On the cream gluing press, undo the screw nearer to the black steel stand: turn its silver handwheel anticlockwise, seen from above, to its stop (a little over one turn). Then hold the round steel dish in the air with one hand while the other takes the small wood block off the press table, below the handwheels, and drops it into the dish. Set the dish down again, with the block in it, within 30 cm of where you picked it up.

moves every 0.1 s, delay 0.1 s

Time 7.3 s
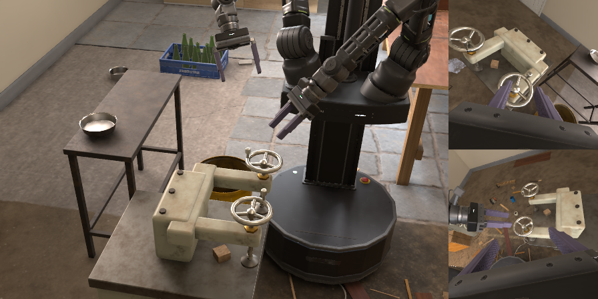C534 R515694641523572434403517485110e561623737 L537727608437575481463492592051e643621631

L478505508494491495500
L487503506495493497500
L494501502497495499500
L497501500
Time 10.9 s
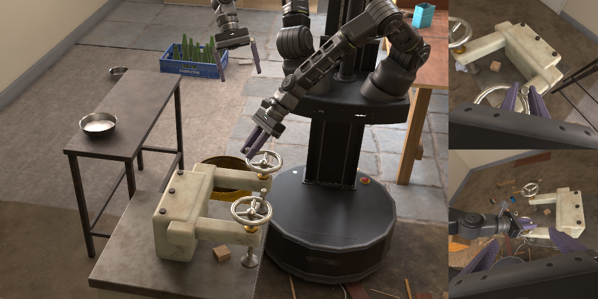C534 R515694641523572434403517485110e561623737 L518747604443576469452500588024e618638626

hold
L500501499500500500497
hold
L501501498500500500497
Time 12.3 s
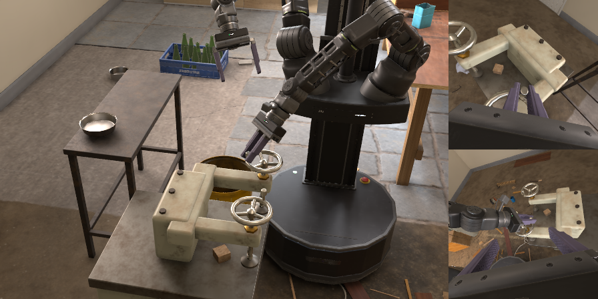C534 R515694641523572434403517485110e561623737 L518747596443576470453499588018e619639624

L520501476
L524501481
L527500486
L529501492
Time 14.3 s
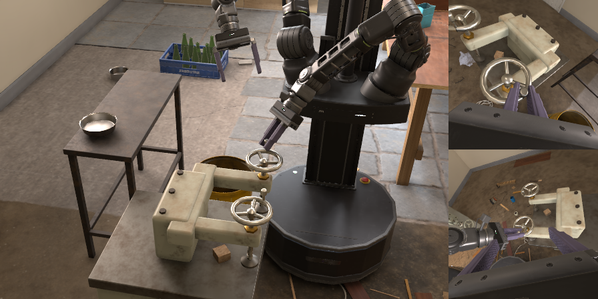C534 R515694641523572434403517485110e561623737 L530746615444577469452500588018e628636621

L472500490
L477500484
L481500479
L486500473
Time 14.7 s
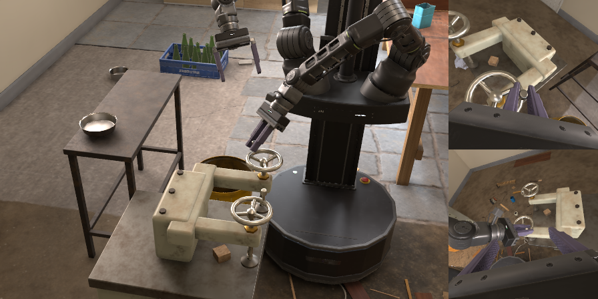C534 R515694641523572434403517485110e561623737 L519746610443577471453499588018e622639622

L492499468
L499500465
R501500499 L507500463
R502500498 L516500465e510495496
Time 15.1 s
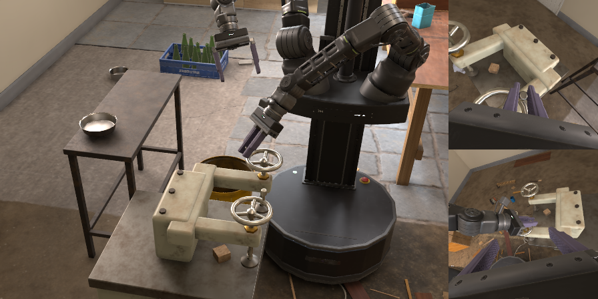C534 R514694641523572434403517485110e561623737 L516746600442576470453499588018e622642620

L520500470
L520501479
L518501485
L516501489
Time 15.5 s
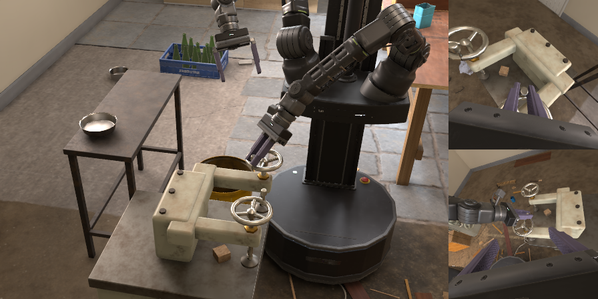C534 R515694641523572434403517485110e561623737 L523745590443576470453499588018e627640618

L514501491
L513501492
L512501494
L510501495
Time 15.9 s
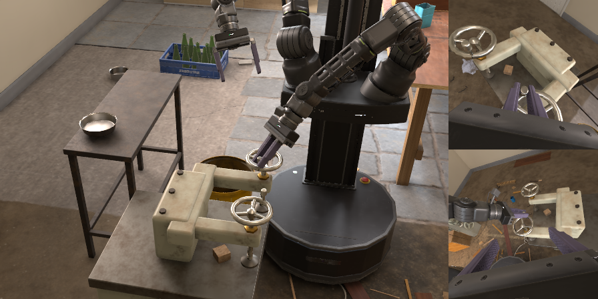C534 R515694641523572434403517485110e561623737 L527745588443576470453500588018e630639617

L508501496
L508501496
L508501496
hold
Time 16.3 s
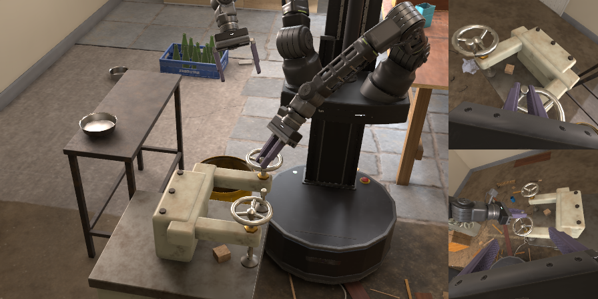C534 R514694641523572434403517485110e561623737 L529745589442576470453499588018e632639616

hold
hold
L503502497500499499490
L500502499500499499518
hold
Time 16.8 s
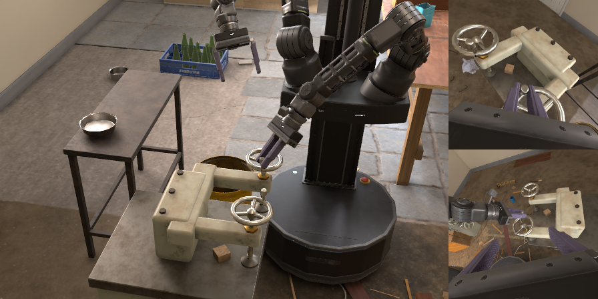C534 R515694641523572434403517485110e561623737 L529745589443576470453499588018e631639616

hold
hold
hold
L499500500
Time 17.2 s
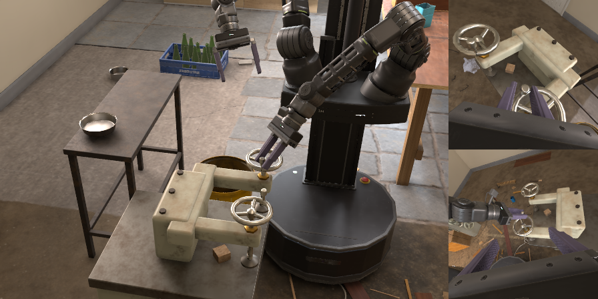C534 R515694641523572434403517485110e561623737 L529745588443577470453500588036e631639616

R500501499
hold
hold
hold
R496502500500501500500 L502495500
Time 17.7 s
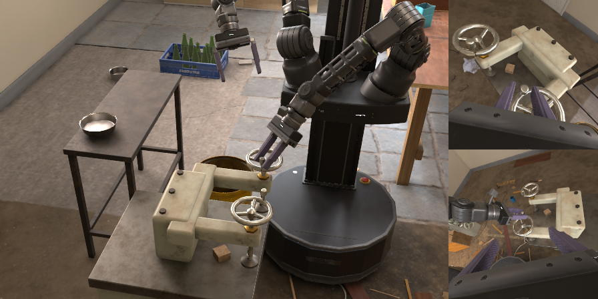C534 R515694641523572434403517485110e561623737 L529745589443577470453500588036e631639617

R491504502500503500497 L504488500500500500503
R485506504500505500500 L506479500
R480508506499508500493 L509474497500501502512
R474510509499511499500 L507474490502503506500
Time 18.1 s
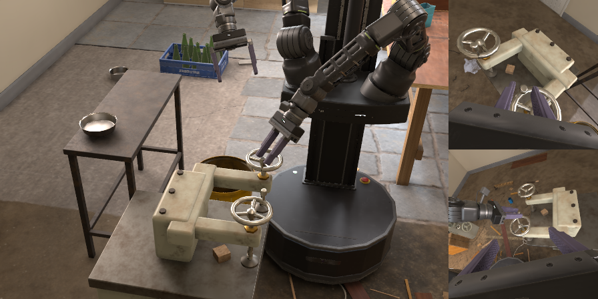C534 R510696642519571433402517491110e560622736 L531738589442576470453500588036e636632620

R470512510499514499489 L504480482503506510521
R467513511499515500500e501501501 L502494471503507513500
R466513513499515500496e499501501 L501507463503506513500
R465513513499516500500e498500499 L503514460501502510500
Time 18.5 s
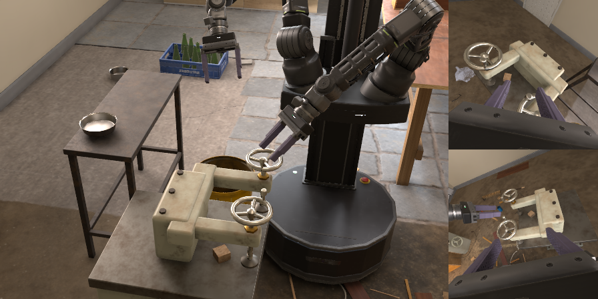C534 R496701648505570428402519511095e559622735 L533732580429567477461490591057e648640609

R464513514500516500495e497499498 L505518463498499506500
R465513514500516500500 L506516470497497502500
R465513514499516500496 L505512480497496499500
R465512515499516500500 L503507490498497499500
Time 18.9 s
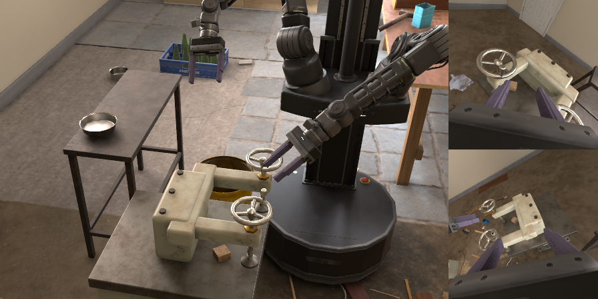C534 R480706654488569428408520534086e555621733 L535739566426562475460490591057e654652601

R465512515500516499496 L501503496
R466512515500517500500
R467512516500517500496
R467511517499517500500e492503502
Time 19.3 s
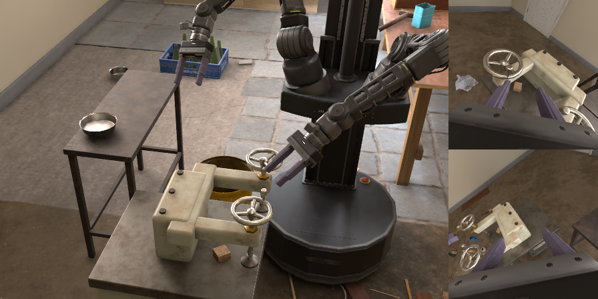C534 R465712662471568432420521556078e550621731 L536740564426562473459491591057e655653601

R467510517499517500496e491504503
R468509517500518500500e491503502
R468509518500518500496e491503500
R469509518500518500500e490503500
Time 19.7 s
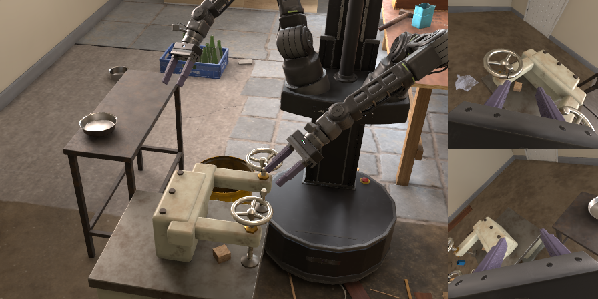C534 R448716671453567443440523576070e545622732 L536740564426562472458491591057e655653601

R470509519500518500496e490503500
R470508519500518500500
R471507519500518500496
R472506520500518501500
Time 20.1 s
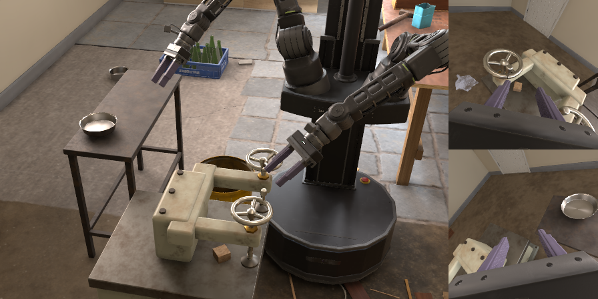C534 R436720679441568455460524588062e539623730 L536740564426562472458491591057e655653601

R473506520500518501496
R474506520500519500500
R474505520500519500496
R475505520500518501500
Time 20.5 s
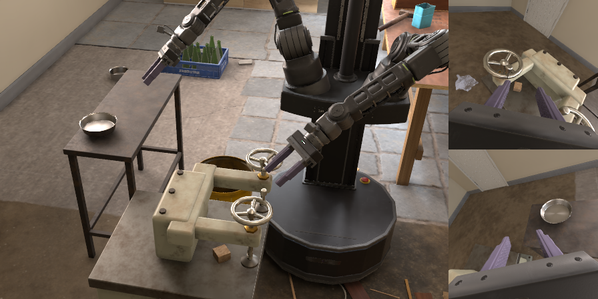C534 R423722690430567475489524596054e533625728 L536740564426562472458491591057e655653601

R475504520500518501497
R476504520500518500500e483501485
R477504520500518500496e482502484
R476504520500518501500e482506489
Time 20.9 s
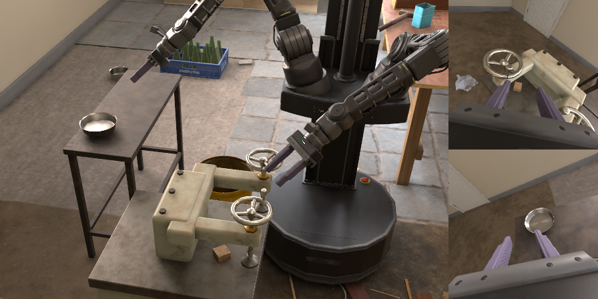C534 R413724698426567493513525596047e525626723 L536740564426562472458491591057e655653601

R476504520500518501496e481511494
R477504520500518500500
R479504520500518500497
R482503517500516501500
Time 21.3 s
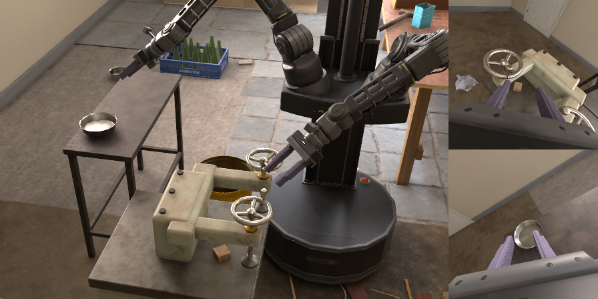C534 R403726708426567513538525589040e516632722 L536740564426562472458491591057e655653601

R485503514500513501500
R491502509500509500500
R495501505500505500500
R498500502501503501500
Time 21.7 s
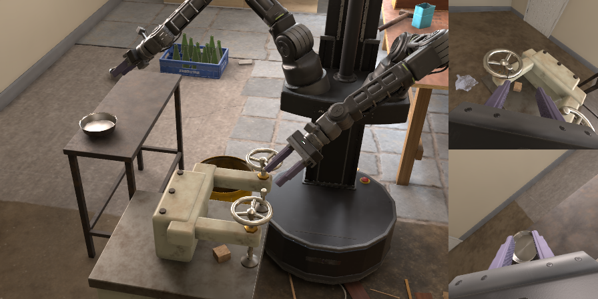C534 R397727715430566526554526580040e511638723 L536740564426562472458491591057e655653601

hold
R500500499500500500500
hold
hold
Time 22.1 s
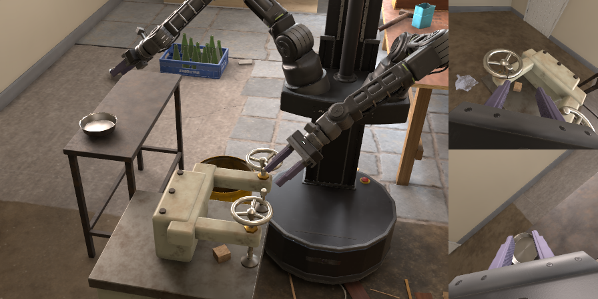C534 R396727715430566527554526580040e511638723 L536740564426562472458491591057e655653601

hold
hold
R501500498
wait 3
R500502499 L500502499
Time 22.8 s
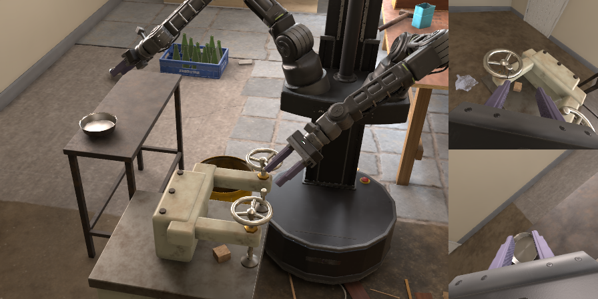C534 R397727714430566527554526580040e511638723 L536740564426562472459491591057e655653601

R500506499e501505500 L500507499e502505500
R500512499e502511500 L500513498e502512501
R500518499e502517500 L501519498e502518501
R500523499e501521501 L500523499e502522499
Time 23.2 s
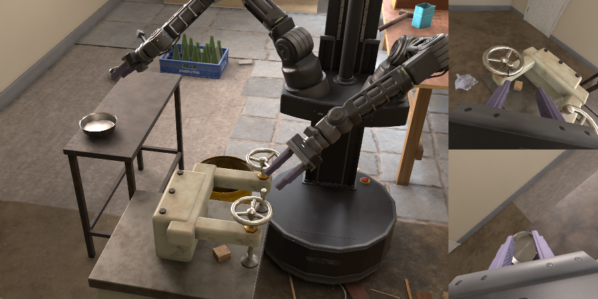C534 R397732715430566527554526580040e511643723 L536745564426562473458491590057e655659601

R500527499e499524503 L500528499e503527497
R500524499e500522502 L500525499e503524498
R500520499e501519501 L500521499e502520500
R501519498e501518501 L500520499e502519500
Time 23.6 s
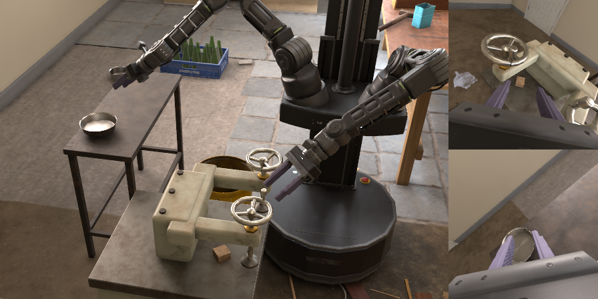C534 R397744715430566527554526580040e510653723 L536757564426562472458491591057e655669600

R501519499e501518501 L500519499e502518500
R500518499e501518500 L500519499e502518500
R500519499e501519500 L500521500e501519500
R500519499e501519500 L501521499e501519501
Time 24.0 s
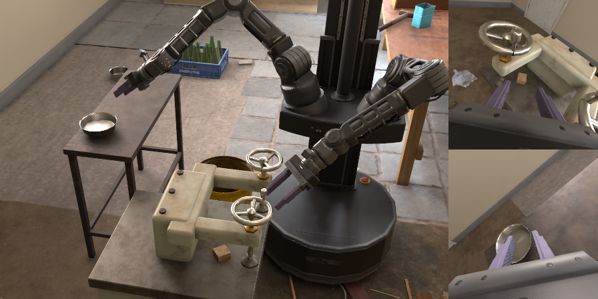C534 R397752714430566527554526580040e510662723 L536765564426562472458491590057e655678600

R500520499e501519501 L500520499e501519501
R500520499e501519501 L500520499e501519500
R500520499e501519501 L500520499e501519500
R501519499e502518501 L501520499e502519500
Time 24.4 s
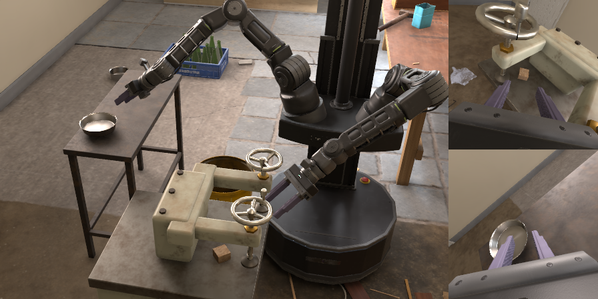C534 R396760714430566527554526580040e510671723 L536773564426562472458491591057e655687600

R501516499e503517500 L500518499e501516502
R500511499e504513498 L500512499e500510504
L500506499
hold
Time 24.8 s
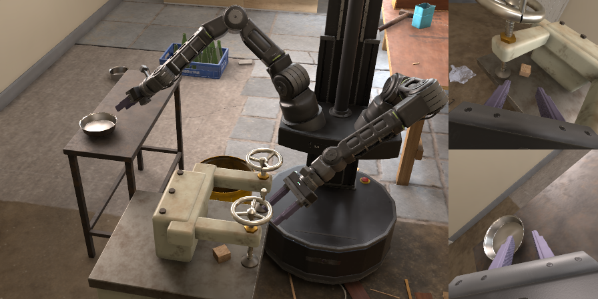C534 R397765714430566527554526580040e511677722 L536778564426562473459491591057e655692601

hold
hold
hold
R497504500 L496504498
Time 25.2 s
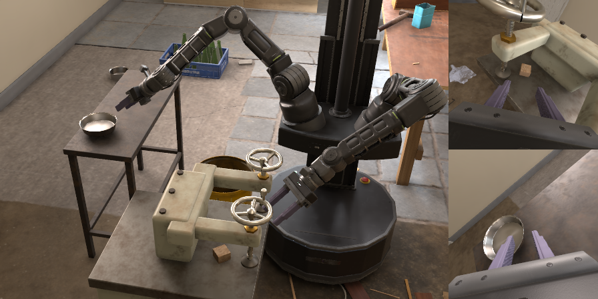C534 R397765714430566527554526580040e511677723 L536778564426562473458491591057e655692601

R493508502500500500495 L490508496499500500500
R488512503 L481514493498500500500
R483515504500500500492 L474519491497499501500
R480520507 L471521491497499501500
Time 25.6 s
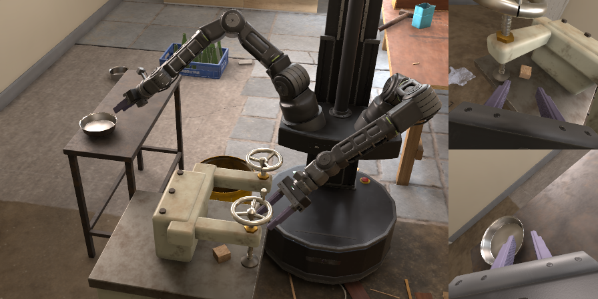C534 R391770716430566527555526580032e507683725 L528784562426561471458493591057e648700598

R480520507 L472519491497499501500
R482518506 L478514494
R485514505 L487510495499500500500
R489509503 L494505497499500500500
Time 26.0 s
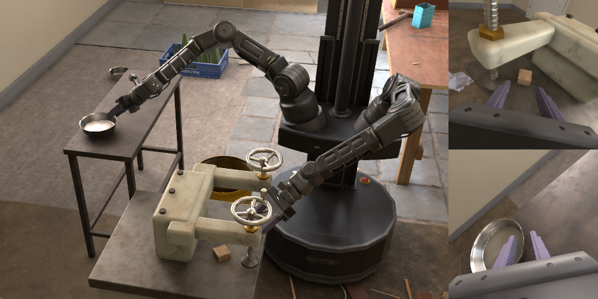C534 R383778719430566527555525580032e501694726 L518790559426560468458496591057e639708598

R494505502500500501497
R498502500
hold
R500500499500500500497
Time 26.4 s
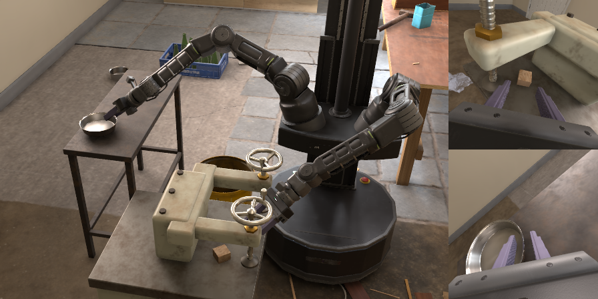C534 R381780720430566527554526580029e500696726 L518790559426559468458496591057e639709598

R500500499501500500471
hold
R501500499500500500500
hold
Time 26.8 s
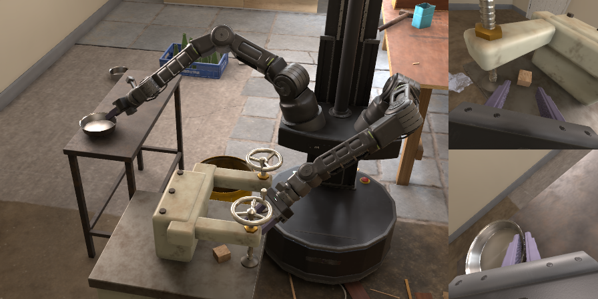C534 R381780720430566527554525580007e500697726 L518790559426559468458496591057e639709598

hold
hold
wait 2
R501497500
R502493499500499501500
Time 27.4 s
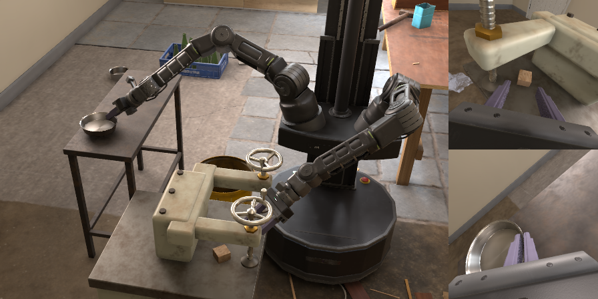C534 R381779720430566527555526580007e500696726 L518790559426559468458496591057e639709598

R503487497499499502500e506487500
R504482495498498502500
R508478490497496502500
R514477486497494502500
